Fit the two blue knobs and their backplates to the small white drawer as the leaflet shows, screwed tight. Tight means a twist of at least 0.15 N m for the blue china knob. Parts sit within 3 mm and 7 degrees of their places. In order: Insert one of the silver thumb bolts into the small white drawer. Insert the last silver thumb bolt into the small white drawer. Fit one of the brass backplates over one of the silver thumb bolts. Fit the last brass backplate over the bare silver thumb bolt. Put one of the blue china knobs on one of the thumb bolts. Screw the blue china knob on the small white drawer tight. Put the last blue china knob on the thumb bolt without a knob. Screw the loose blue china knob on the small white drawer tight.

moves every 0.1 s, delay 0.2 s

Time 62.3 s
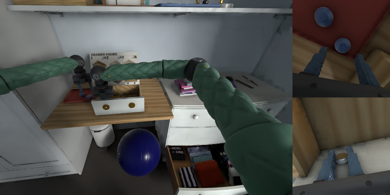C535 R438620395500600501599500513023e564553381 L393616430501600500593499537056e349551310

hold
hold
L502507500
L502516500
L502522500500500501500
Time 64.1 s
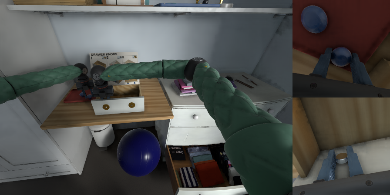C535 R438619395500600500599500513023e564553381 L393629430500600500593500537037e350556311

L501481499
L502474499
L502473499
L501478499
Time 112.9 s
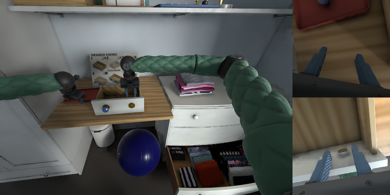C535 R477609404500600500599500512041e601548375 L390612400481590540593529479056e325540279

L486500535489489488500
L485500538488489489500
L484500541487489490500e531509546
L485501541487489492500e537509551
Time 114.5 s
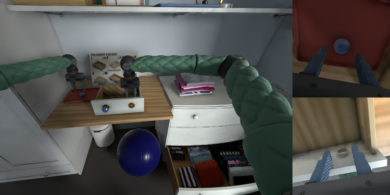C535 R477609403500600500599500512041e601547375 L375617438500600500600500507056e351547312

hold
hold
R500498499 L500498498
hold
hold
R500499499 L500497499
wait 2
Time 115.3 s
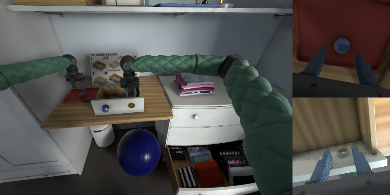C535 R477609403500600500599500512041e601547375 L375617437500600500600500507056e351547312

R501505497 L501507499
R501513495 L502516499
R501518495 L502523499
R501517495499499500500 L502522500e512517513
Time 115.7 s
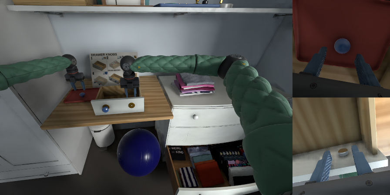C535 R477610403500600500599500512041e601549375 L375619438500600500600500507056e351549313

R501514495 L501519500e512513511
R501511495500500500500 L501513499
R501507496 L501506499
R501505497
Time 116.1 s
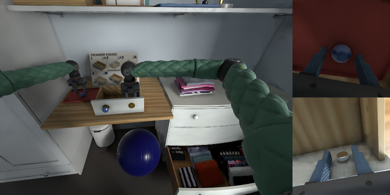C535 R477618401500600499599500513041e601552375 L376628438500600500600500507056e352552313

hold
hold
R500499499
hold
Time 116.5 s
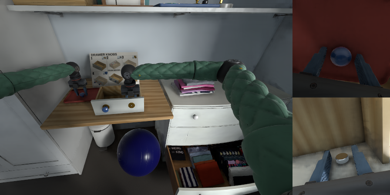C535 R477620400500600500599500512041e601553375 L376629438500600500600500507056e352552313

R500499499500500500460 L500498499500500500473
hold
hold
hold
L501497498
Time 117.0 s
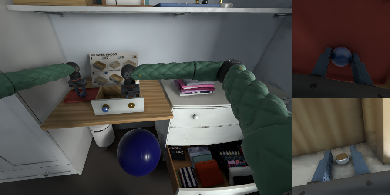C535 R477620400500600500599500513023e601553375 L376629438500600500600500507037e352552314

R501498498 L501490498
L500481499500500500490
L500474499
L501473499
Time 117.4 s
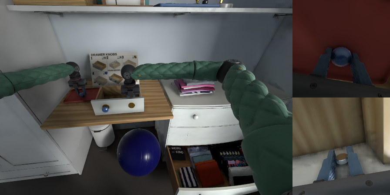C535 R477620400500600500599500512023e601553375 L376627438500600500600500507037e352551313

L501477499
L501484499
L501492499
hold
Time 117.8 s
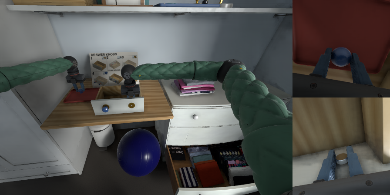C535 R477620400500600500599500512023e601553375 L376618438500600500600500507037e351548313

hold
hold
L508493492501500500500e504501504
L517487486502501500500e499494498
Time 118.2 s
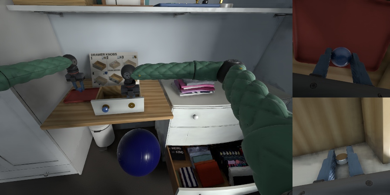C535 R477620400500600500599500512023e601553375 L376617438500600500600500507037e351548313

L528480478507503501500
L535478473512505501500
L539477471516506501500
L542477470518506501500
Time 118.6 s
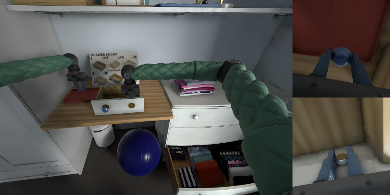C535 R477620400500600500599500512023e601553374 L386611430499600509600501503037e344543305

L543478470518506500500e483494478
L544479470519506500500
L544481470519505500500
L544481470519505499500
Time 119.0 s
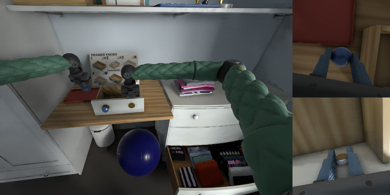C535 R477620400500600500599500512023e601553375 L403602418499594535600503495037e334538293

L545483469519504499500
L545485469520504499500
L545487469520503499500
L547488468520503498500
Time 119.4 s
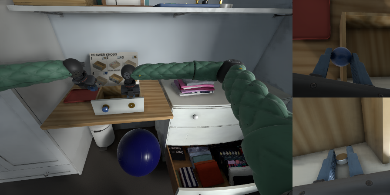C535 R477620400500600500599500512023e601553375 L421596406502580560599504490037e329539286

L548489468520502498500
L548492468520501498500e506518512
L547495468520499498500e511522519
L546498468519498498500e514529524
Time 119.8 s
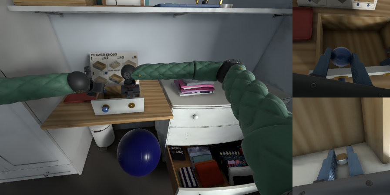C535 R477620400500600500599500512023e601553375 L440592394506560580599505489037e329545286

L546502469519497498500e520535531
L547506470519496498500
L545511472519495498500
L545518474519494499500
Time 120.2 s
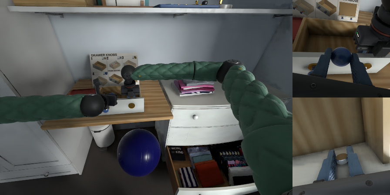C535 R477621401500600500599500512023e601554375 L458594381504537593600504494037e336558298

L541526479519492499500
L537532485518491499500
L528537493515492499500e544548529
L518535502512493499500e534538519
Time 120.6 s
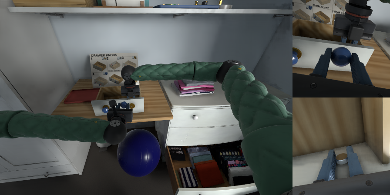C535 R477621400500600500599500512023e600554375 L475603372495512599600502505037e354578314

L508528508507495499500e520526509
L503519510503497500500
L500512508501499500500
L499506505
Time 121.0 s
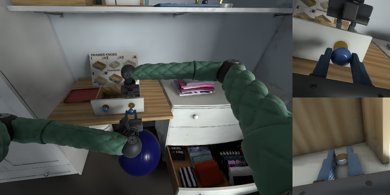C535 R477620400500600500599500512023e600553375 L480614375488501599599500512037e364588320

L499502502
hold
hold
hold
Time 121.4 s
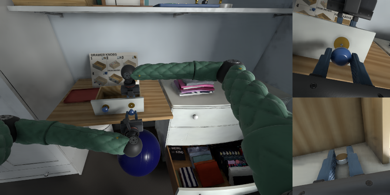C535 R477620400500600500599500512023e600553375 L480617377488500599599500512037e365589320

L499499506
L498500515
L498500520
L498499518
L498498514501501500500e500494501
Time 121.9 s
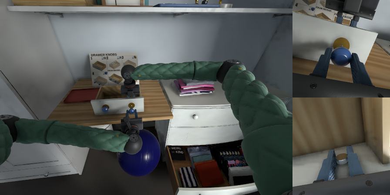C535 R477620400500600500599500512023e600553375 L479617382487500599599500513037e365589320

L498498510e499496500
L498498507e499499499
L499499504e500502499
L499498502
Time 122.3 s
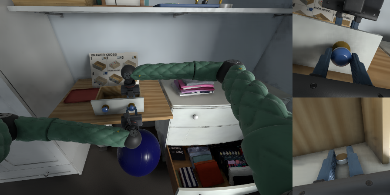C535 R477620400500600500599500512023e600553375 L479617387488500599599500512037e364587320

hold
hold
L499499500497499521500
L499499500495499541500e512455519
L500498500494500551500
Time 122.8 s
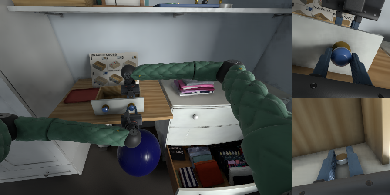C535 R477620400500600500599500512023e601553375 L479617388489500599599502511037e365584321

L500498500494500553500
L500498500494500553500e527440521
L499498500494500553500
L499498500493500552500
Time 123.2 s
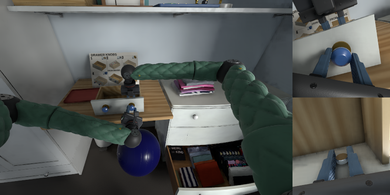C535 R477620400500600500599500512023e600553375 L479617388488499599573567509037e374560330

L499498500493499553500
L499498499494499552500
L500498499494500553500e553441512
L500498499494500553500
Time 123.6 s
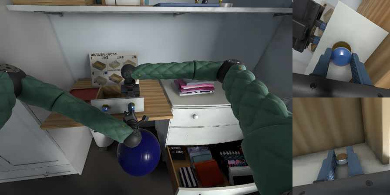C535 R477619400500600500599500512023e600553375 L479617388488500599509600501037e390536337

L500497499494500549500
L500498497496500532500
L499498496
L499499495500500503500
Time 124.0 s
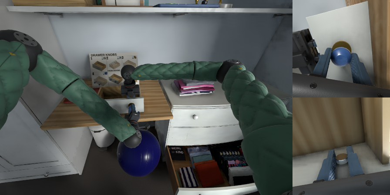C535 R477620400500600500599500513023e600553375 L478617388488500599443582493037e410516339

hold
L500498496
hold
L500498496500500500514
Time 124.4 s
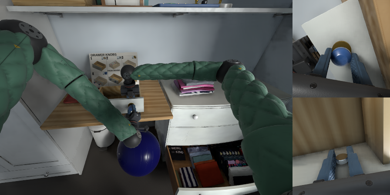C535 R477620400500600499599500513023e600553375 L478617387488500599439579493037e411515339

L500498496501500500509
hold
L500499498500500500500
hold
L499499501
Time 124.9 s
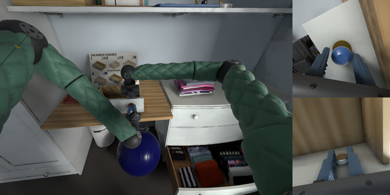C535 R477620400500600500599500512023e600553375 L478617387488499599439579493046e411515339

L499499502501500496500
L499499502503500477500
L499499500505500457500
L497499499507500445500
